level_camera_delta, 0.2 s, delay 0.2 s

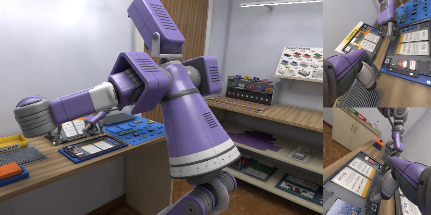R -322 468 1126, -7 99 -11, -68 -13 -72, 25, tips 16 19 106, 16 75 107, 7 44 74, -10 40 66. L -456 460 1002, 0 100 -1, 5 -1 -100, 0, tips 21 -44 80, 18 -45 124, 7 -43 74, -10 -40 66. Base. Camera 1316, 1 25 97, 100 -5 0

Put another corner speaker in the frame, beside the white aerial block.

R581503562504499497501t500500500i500500500m500500499r500500499 L535501548501500500500t501499500i500498501m500500500r500499500 B500500500
